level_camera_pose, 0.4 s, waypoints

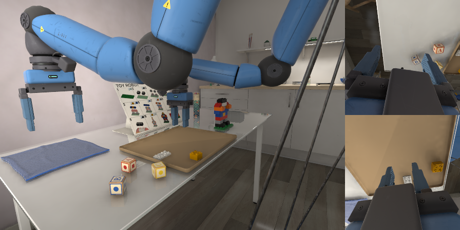R 27 172 732, 1 100 0, 78 0 -62, 41. L -289 94 453, 0 100 0, 71 0 70, 94. Base. Camera 276, 0 19 98, 100 3 0
R507543433501600500578500438041 L428523363500600500571500570094 B500500500

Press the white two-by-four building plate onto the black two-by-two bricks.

R489556410500600500578500438041
